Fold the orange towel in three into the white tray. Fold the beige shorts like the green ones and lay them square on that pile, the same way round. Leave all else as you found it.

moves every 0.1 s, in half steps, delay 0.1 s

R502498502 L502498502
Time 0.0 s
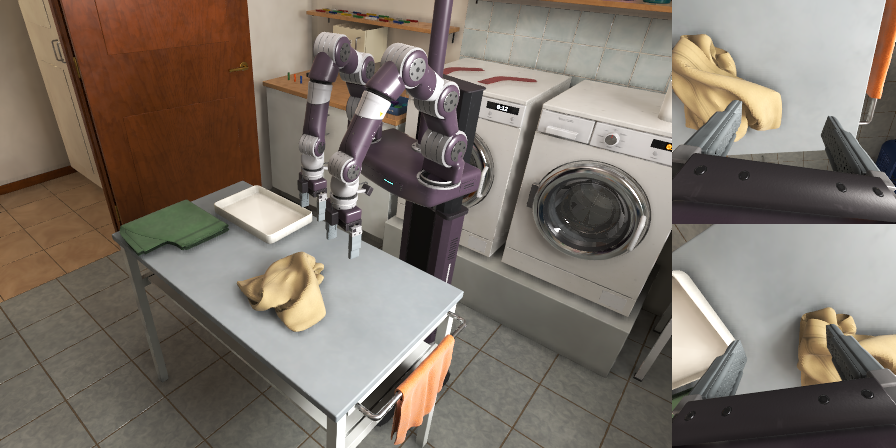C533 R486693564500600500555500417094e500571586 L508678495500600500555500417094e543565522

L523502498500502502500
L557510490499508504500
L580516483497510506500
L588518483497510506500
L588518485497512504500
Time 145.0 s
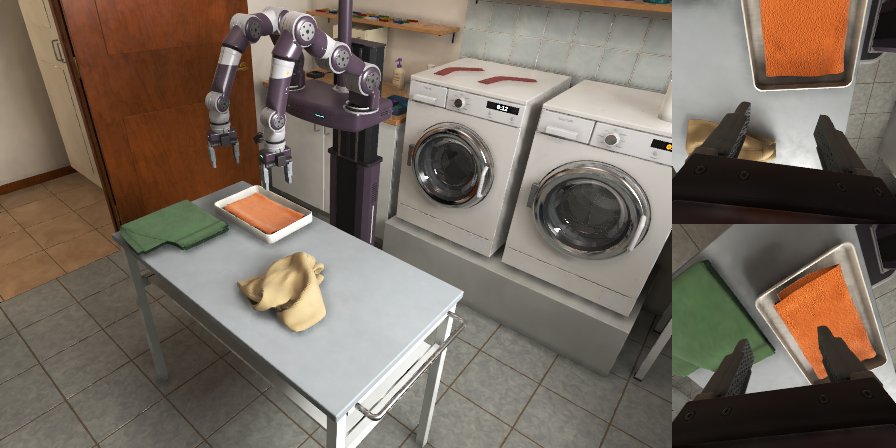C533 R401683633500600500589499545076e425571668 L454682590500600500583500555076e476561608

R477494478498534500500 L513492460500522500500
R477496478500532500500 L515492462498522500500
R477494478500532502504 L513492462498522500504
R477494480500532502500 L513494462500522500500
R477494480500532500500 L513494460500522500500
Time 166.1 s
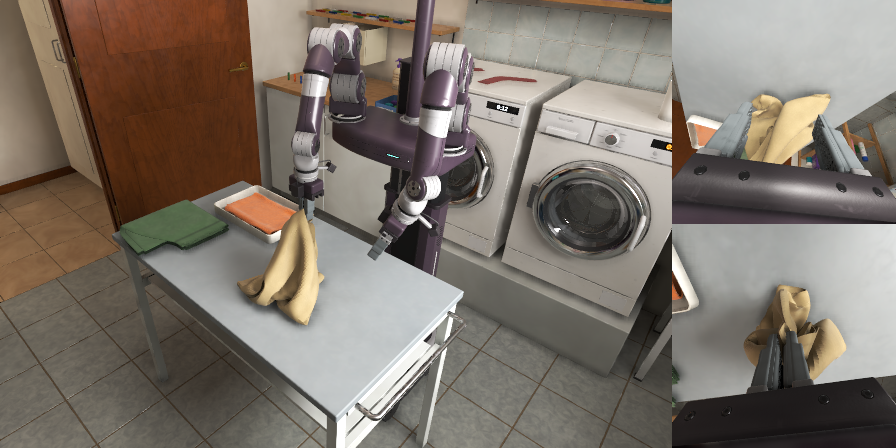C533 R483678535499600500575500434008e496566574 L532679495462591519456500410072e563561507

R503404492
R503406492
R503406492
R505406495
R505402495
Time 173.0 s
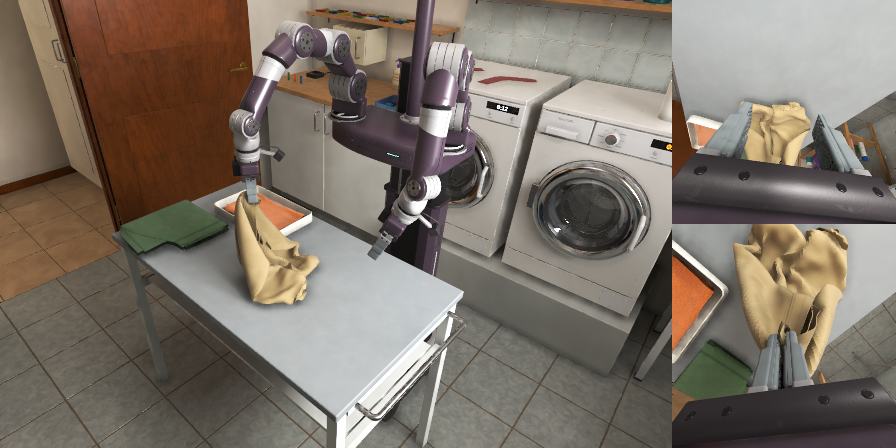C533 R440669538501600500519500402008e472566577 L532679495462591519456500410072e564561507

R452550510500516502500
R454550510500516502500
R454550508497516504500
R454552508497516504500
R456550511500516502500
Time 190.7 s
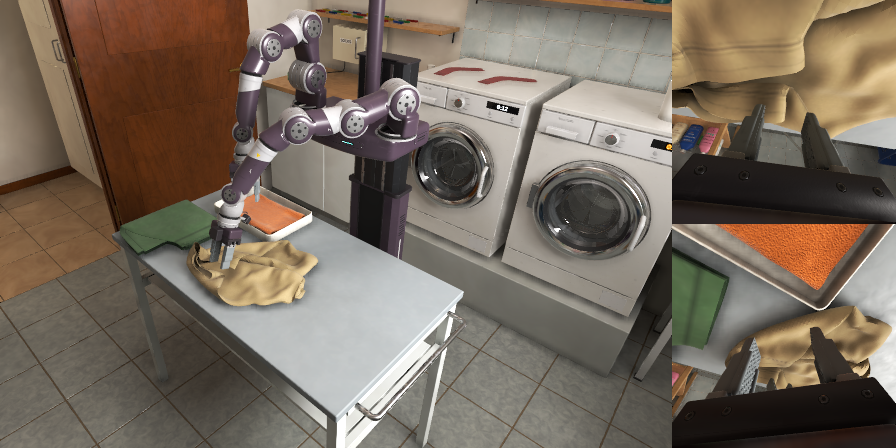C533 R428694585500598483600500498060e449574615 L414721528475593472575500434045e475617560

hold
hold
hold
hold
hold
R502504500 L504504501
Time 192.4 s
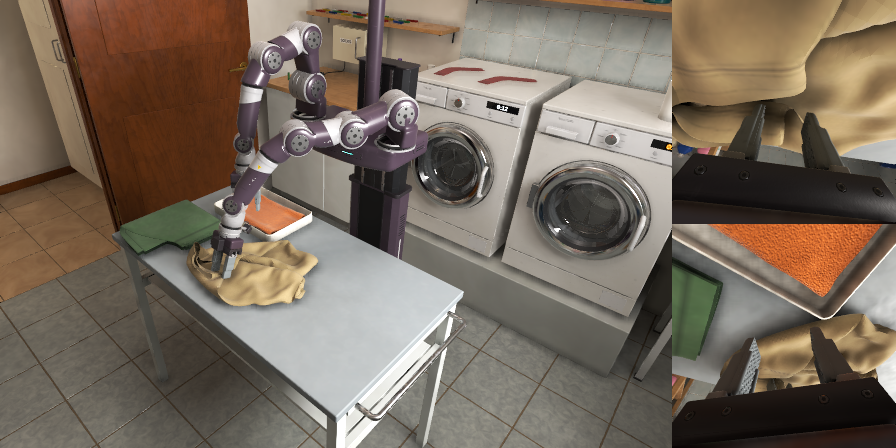C533 R428703585500598483600500498060e449583615 L414729528475593472575500434045e476626560

L504498501500500500460
L502498500500500500467
hold
hold
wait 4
L506482503
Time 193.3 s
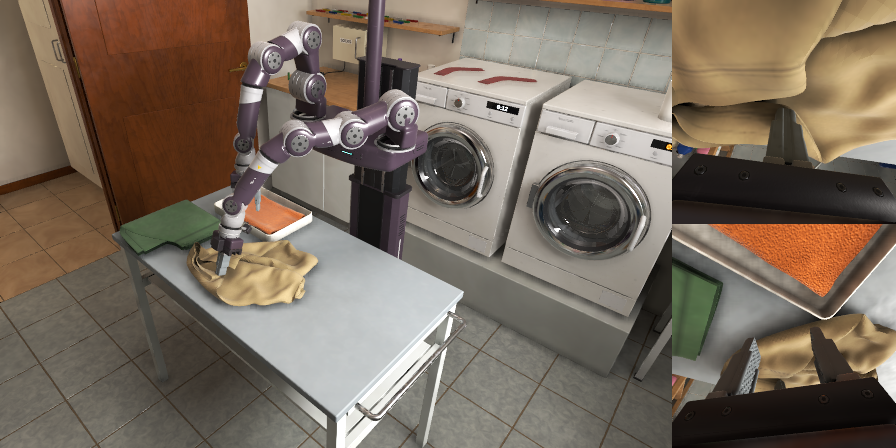C533 R428703585500598483600500498060e449583615 L414729528475593472575500434000e476627560

L510468504
L510460504
L510460504
L510460504
L511462504
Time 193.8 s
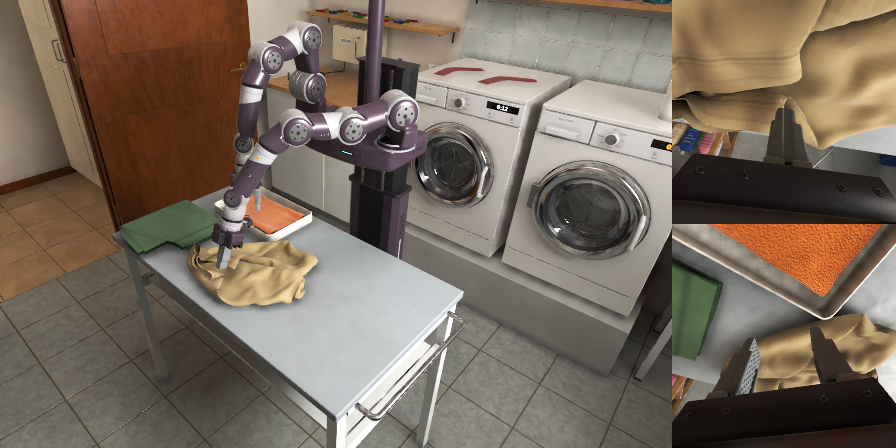C533 R428703585500598483600500498060e449583615 L415722529475593472575500434000e475617559

L511460504
L509462506
L508476503
hold
hold
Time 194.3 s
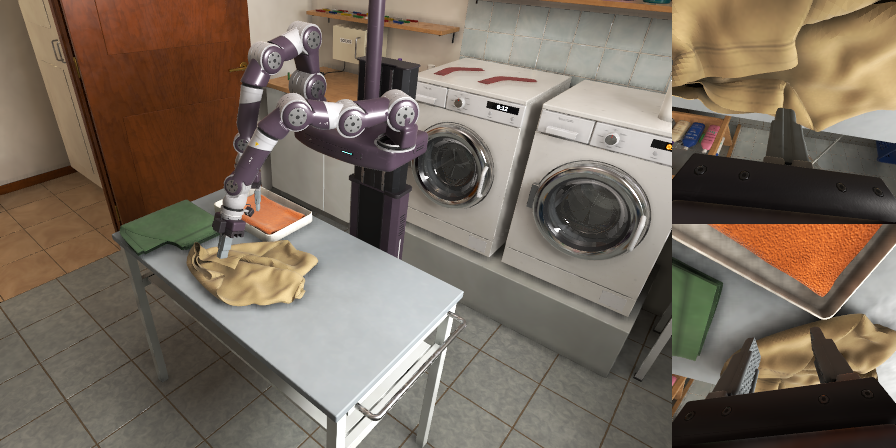C533 R428703585500598483600500498060e449583615 L417713530475593472575500434000e475607560

L502498500
L500498500500500500515
L491498492
L483500483498500502518
L480502476
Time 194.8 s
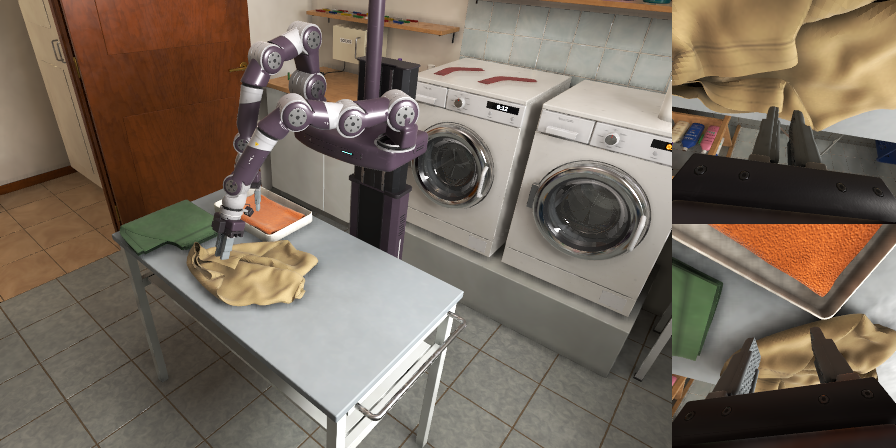C533 R428703585500598483600500498060e449583615 L416713529476593472575500434015e474608559

L480502476497500504515
L477500478497500504500
L479502480
L488500486498500502500
hold
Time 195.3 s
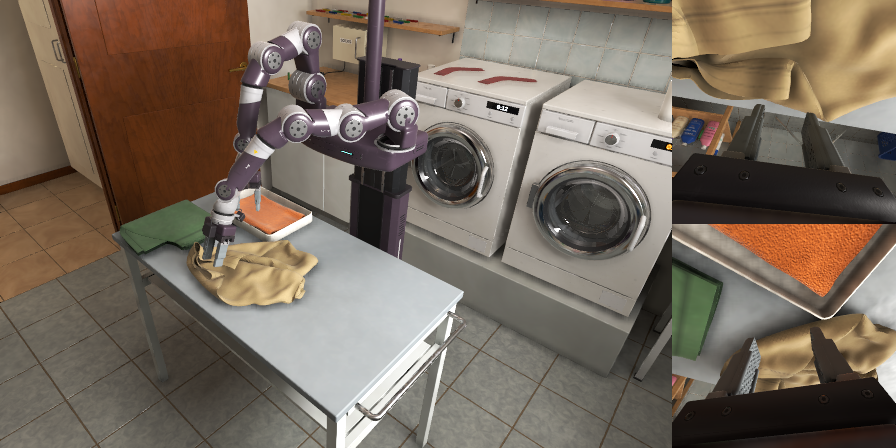C533 R428703585500598483600500498060e449583615 L409714524474592470575500434045e475616558

hold
hold
hold
L502502500
Re500500500 L502510500e500514498
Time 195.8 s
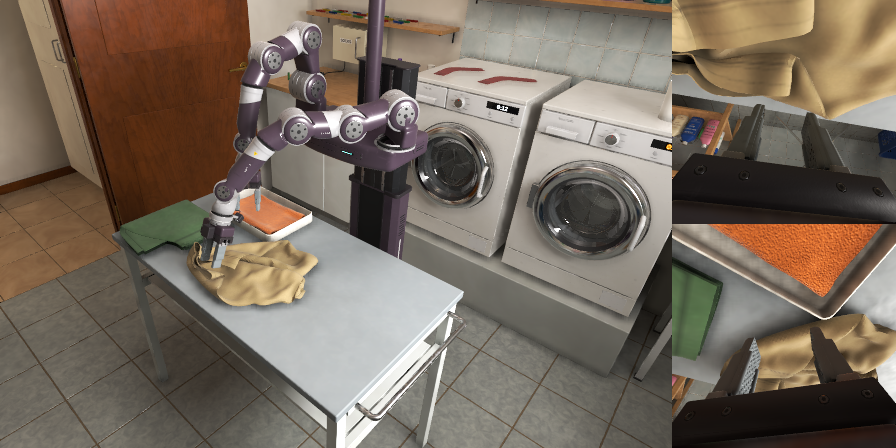C533 R428703585500598483600500498060e449583615 L409714523474592469575500434045e475617558

Re503502505 L504520501e500522498
R502496500e503502505 L504526501e500530498
Re502500500 L502526500e500530498
Re502502502 L504528501e500532498
Re502504502 L502520500e500524498
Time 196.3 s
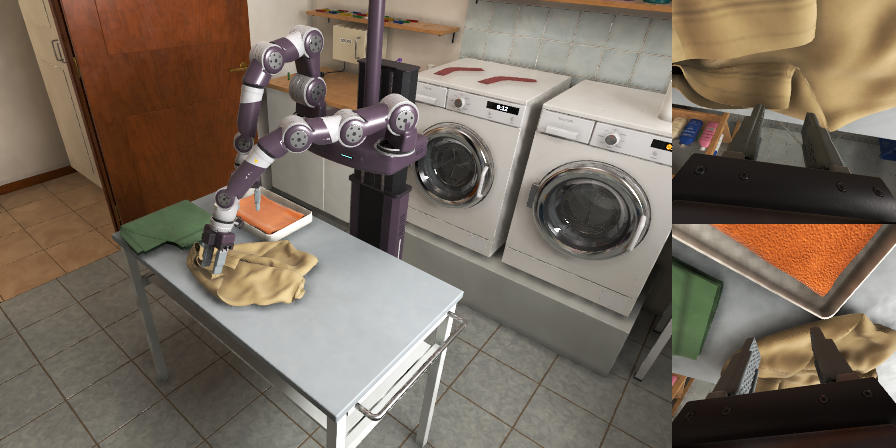C533 R428703585500598483600500498060e450584616 L409721523474592470575500434045e475623557

Re502504502 L502514500e500518498
L504516501
hold
Re498502498 Le500506500
L502498500
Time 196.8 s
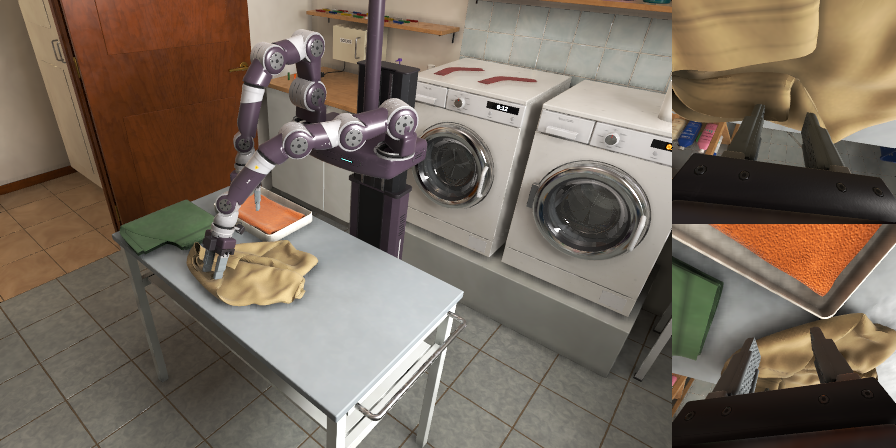C533 R428703585500598483600500498060e450584617 L409725523474592469575500434045e475627557

hold
Re498502500 Le500502500
Re498502500 L502502500e500506500
Re500504500 L502508500e500512500
L504512501
hold
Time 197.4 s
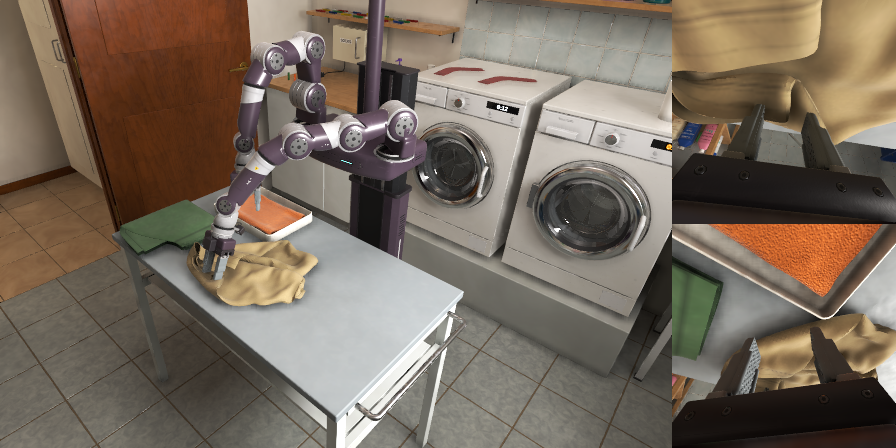C533 R428703585500598483600500498060e451584617 L409726523474591469575500434045e475629557

hold
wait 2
R502500500
hold
Re500502500 Le500502500
R504498501 L502500500
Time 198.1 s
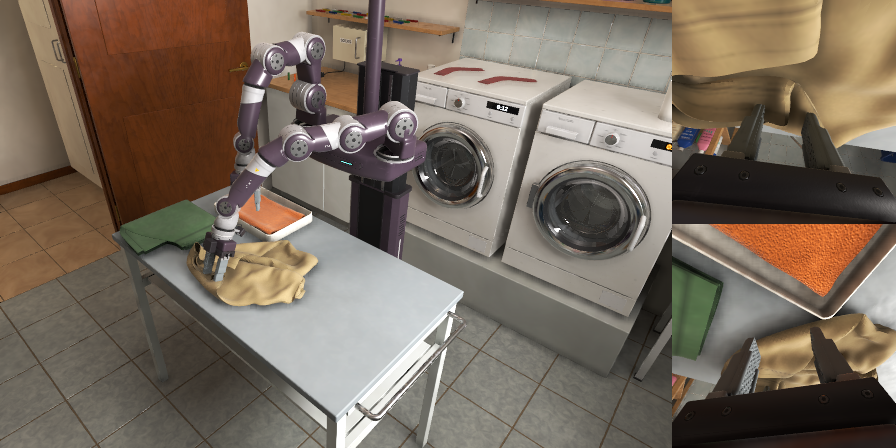C533 R428703585500598483600500498060e451584617 L409727523474592469575500434045e475630557

hold
hold
Re498502500 Le500502500
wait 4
Re498502500 Le500502500
hold
hold
hold
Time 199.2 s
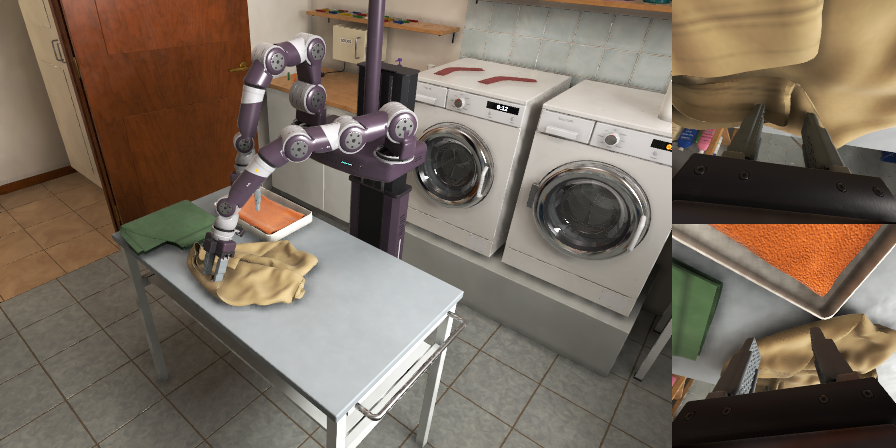C533 R428703585500598483600500498060e451585617 L409727523474592469575500434045e475630557

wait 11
L504504501
L506510501
L506514503
L504512503
hold
hold
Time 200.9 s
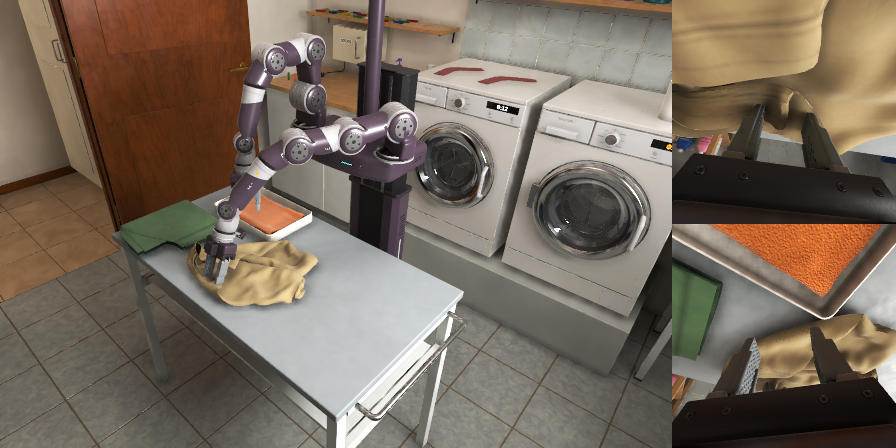C533 R428703585500598483600500498060e451585617 L409730523474592469575500434045e475633558

hold
hold
hold
L504498501500500502485
hold
L504500501500500500500
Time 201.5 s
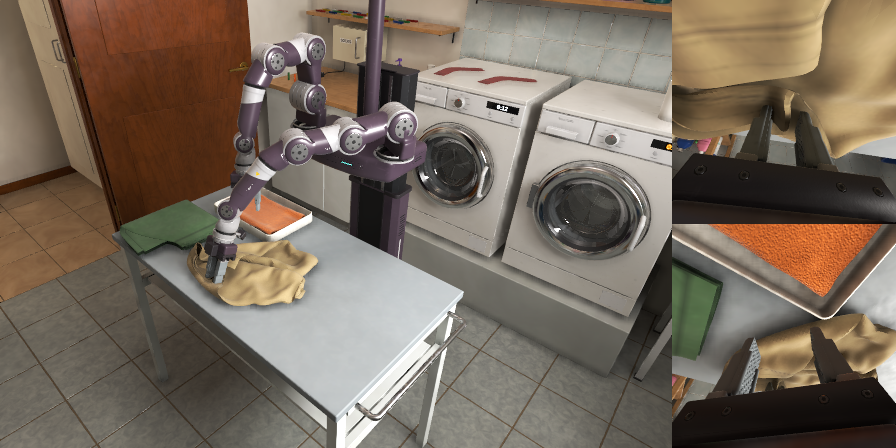C533 R428703585500598483600500498060e451585617 L409730523473591469575500434031e475632558

hold
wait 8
L502498500500500500490
L502498500500500500490
L502496500500500500490
L504496501500500500490
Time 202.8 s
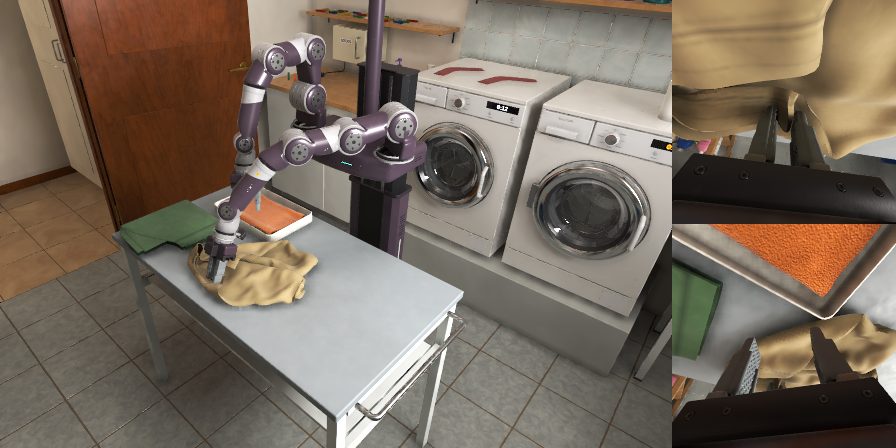C533 R428703585500598483600500498060e451585617 L409731523473591470575500434021e475633558

L504498501500500500490
L502500498500500500495
L502498498500500500495
hold
hold
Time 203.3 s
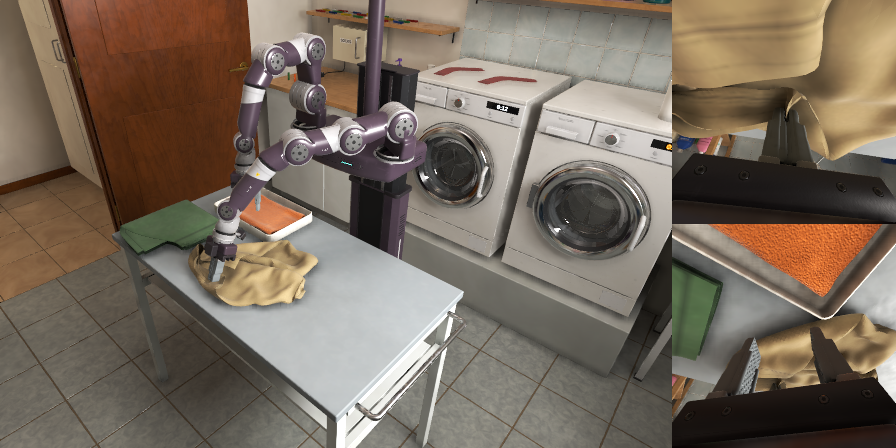C533 R428703585500598483600500498060e451585617 L409731523473592470575500434004e475633557

hold
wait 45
L508480501
L514462500
L517450497
L521452496
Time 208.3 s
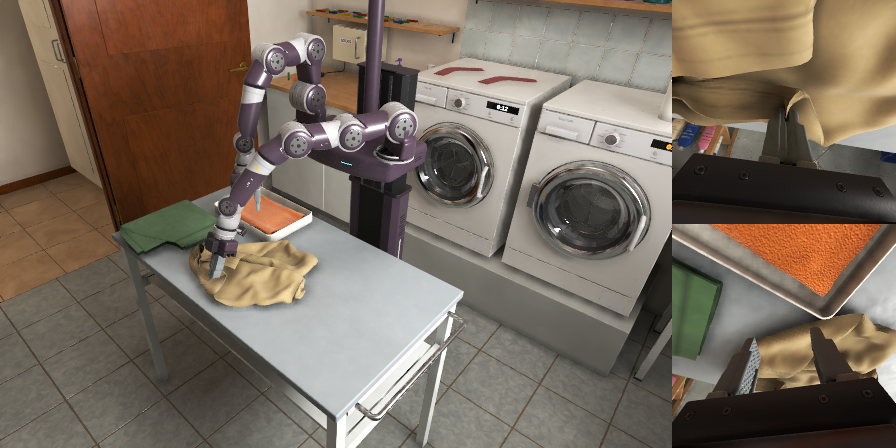C533 R428703585500598483600499498060e451585617 L411726523473591470575500434004e475627557

L523450496
L525450496
L527450495
L527452495
L532450493
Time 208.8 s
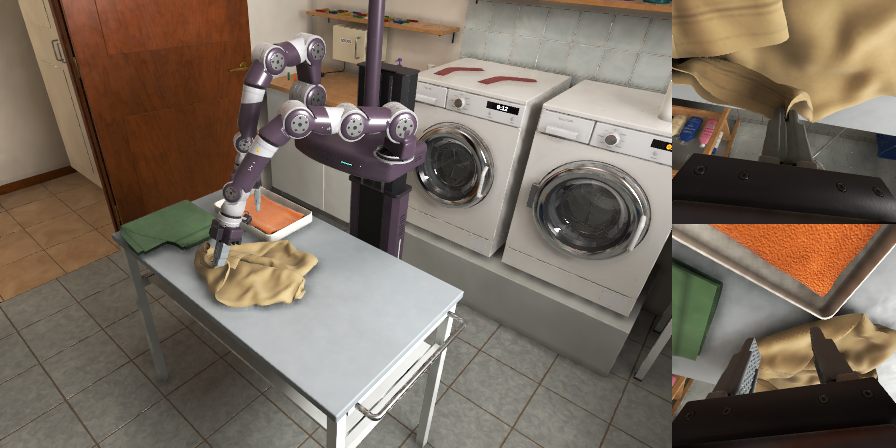C533 R428703585500598483600499498060e451585617 L416714521473591470575500434004e476611556

L536450494
L538450492
L542450491
L547450488
L551450489
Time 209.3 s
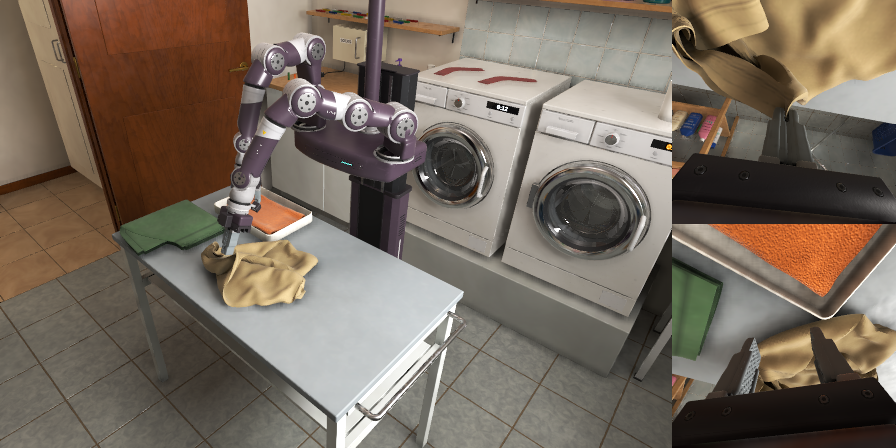C533 R428703585500598483600499498060e451585617 L425701519473591470575500434004e480596554

L553450489
L555448487
L557450486
L559450486
L559452486
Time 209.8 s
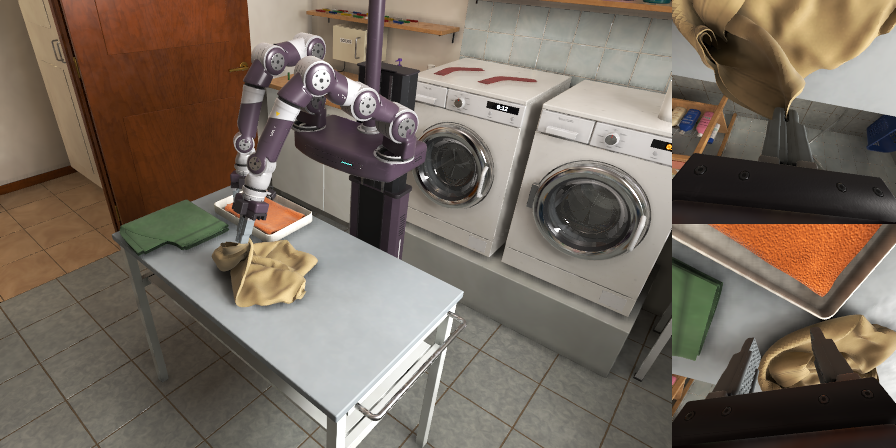C533 R428703585500598483600499498060e451585617 L439686515473591469575500434004e491577552

L559454486
L557454486
L555454487
L555456487
L555456485
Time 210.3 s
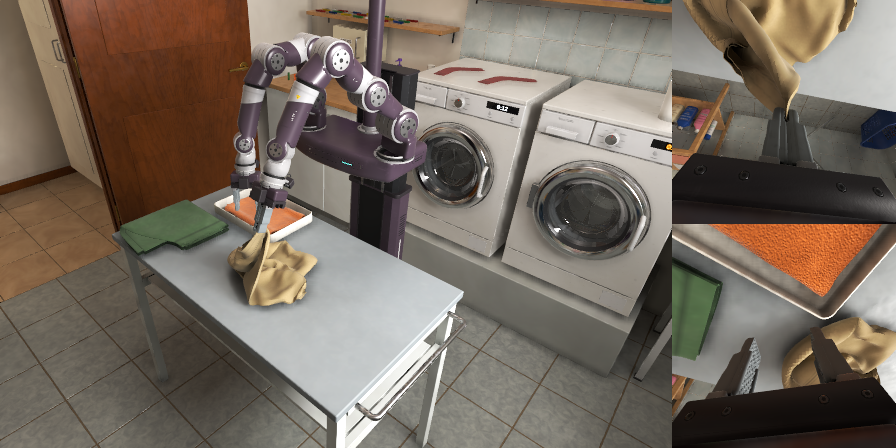C533 R428703585500598483600499498060e451585617 L452676511473591470575500434004e500568551

L555456485
L553458487
L553460485
L553460485
L555458485
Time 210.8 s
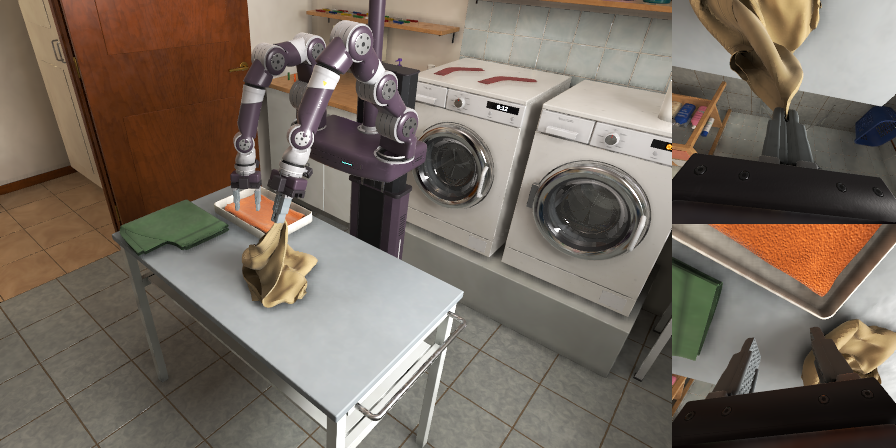C533 R428703585500598483600499498060e451585617 L465665507473591469575500434004e513558552

L555458485
L556458483
L556460483
L558460482
L554464483
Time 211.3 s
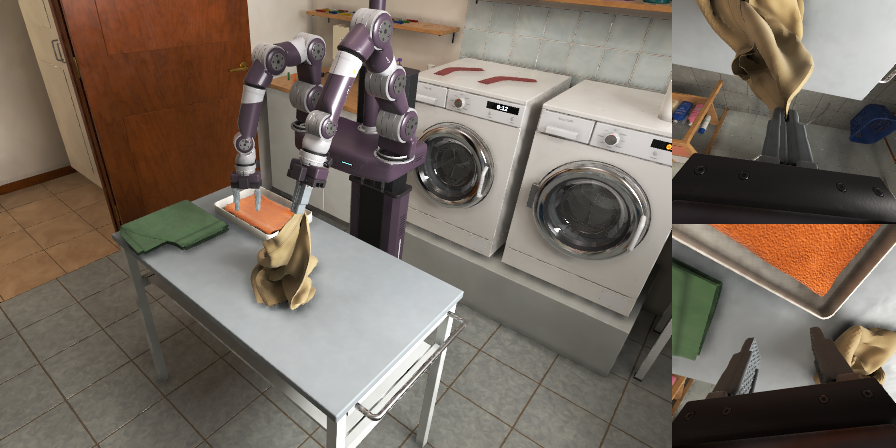C533 R429703585500598483600500498060e451585617 L479655502473591469575500434004e525551555

L534476490
hold
hold
hold
hold
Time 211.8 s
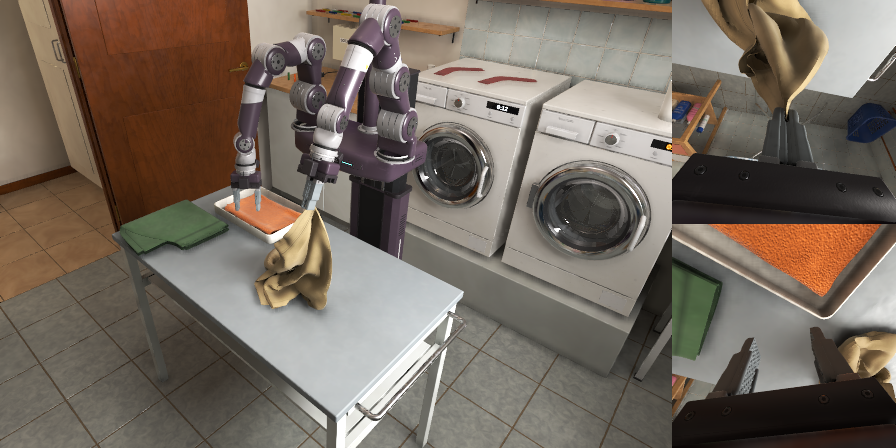C533 R428703585500598483600500498060e451585617 L485651500473591469575500434004e530549556

hold
hold
hold
hold
hold
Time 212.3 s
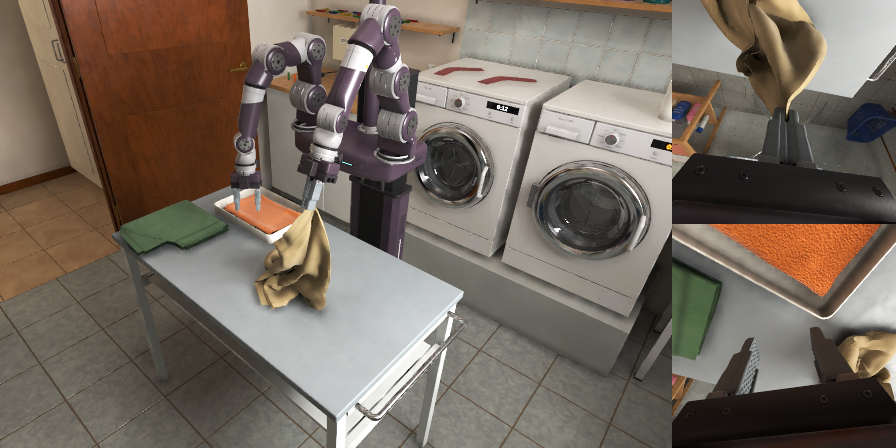C533 R429703585500598483600500498060e451585617 L485651500473591469575500434004e530549556

hold
hold
hold
hold
hold
